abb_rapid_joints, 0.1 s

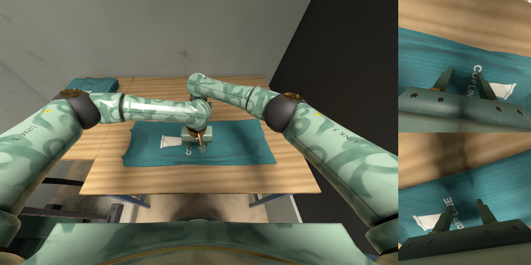R joints 81 -1 -90 51 111 -99 -97, 541 4 65, -9 1 -100, -1 -100 -1, 55. L joints 84 13 -100 95 103 -94 113, 422 9 63, 0 1 -100, 0 100 1, 55. Torso joints 320. Base. Head 0 55. Camera 145 0 565, 57 0 -82, 0 -100 0
T_ROB_R: MoveAbsJ [80.8,-1.2,-89.6,50.6,111.1,-99.3,-96.6], vmax, fine, tool0;
T_ROB_R: g_MoveTo 54.8;
T_ROB_L: MoveAbsJ [83.6,13.0,-100.4,94.9,102.8,-93.6,112.8], vmax, fine, tool0;
T_ROB_L: g_MoveTo 55.2;
Set_torso [320.2];
Set_base [0.0,0.0,0.0];
Set_head [0.0,54.9];

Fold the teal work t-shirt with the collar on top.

T_ROB_R: MoveAbsJ [80.3,-1.5,-89.8,50.1,110.0,-98.2,-97.1], vmax, fine, tool0;
T_ROB_L: MoveAbsJ [82.8,13.1,-100.7,94.5,101.9,-93.0,112.4], vmax, fine, tool0;
